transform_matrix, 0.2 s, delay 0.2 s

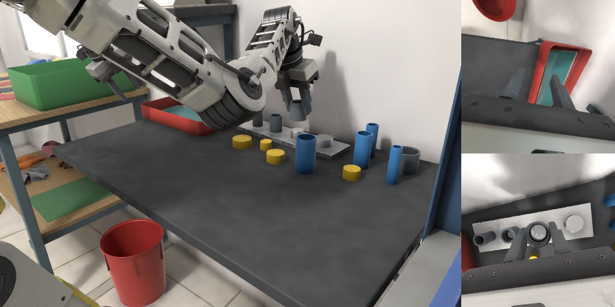R 579 -377 91, 35 -12 -93, -33 -95 0, 38. L 549 111 106, 44 -15 -88, 83 -29 47, 45. Base. Camera -212 -583 335, 82 41 -41, 43 -90 -4
right matrix: 0.878 -0.326 0.352 0.579 -0.302 -0.945 -0.123 -0.377 0.373 0.002 -0.928 0.091; gripper: 0.038
left matrix: 0.326 0.834 0.445 0.549 0.945 -0.288 -0.153 0.111 0.000 0.470 -0.882 0.106; gripper: 0.045
base: 0.000 0.000 0.000

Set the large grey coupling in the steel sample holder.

right matrix: 0.877 -0.326 0.352 0.579 -0.302 -0.945 -0.123 -0.377 0.373 0.002 -0.928 0.069; gripper: 0.029
